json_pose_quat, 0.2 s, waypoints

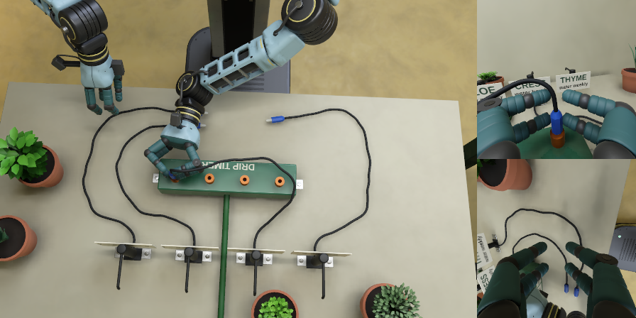R 466 -275 118, 34 0 -94, -94 0 -34, 26, tips 19 -21 131, 19 21 131, -19 21 131, -19 -20 131. L 636 -125 107, 98 -19 -1, -19 -98 -8, 13, tips 19 14 109, 19 -14 109, -19 -14 109, -19 15 109. Camera 862 32 1058, -28 -1 -96, -4 100 0
{"right": {"position": [0.466, -0.275, 0.118], "rotation": [0.123, -0.696, 0.696, -0.124], "gripper": 0.026, "thumb": [0.019, -0.021, 0.131], "index": [0.019, 0.021, 0.131], "middle": [-0.019, 0.021, 0.131], "ring": [-0.019, -0.020, 0.131]}, "left": {"position": [0.636, -0.125, 0.107], "rotation": [0.038, 0.703, -0.097, 0.704], "gripper": 0.013, "thumb": [0.019, 0.014, 0.109], "index": [0.019, -0.014, 0.109], "middle": [-0.019, -0.014, 0.109], "ring": [-0.019, 0.015, 0.109]}}

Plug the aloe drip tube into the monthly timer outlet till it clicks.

{"right": {"ring": [-0.019, -0.021, 0.131]}, "left": {"position": [0.637, -0.125, 0.107], "gripper": 0.003, "thumb": [0.019, 0.009, 0.109], "index": [0.019, -0.009, 0.109], "ring": [-0.019, 0.016, 0.109]}}
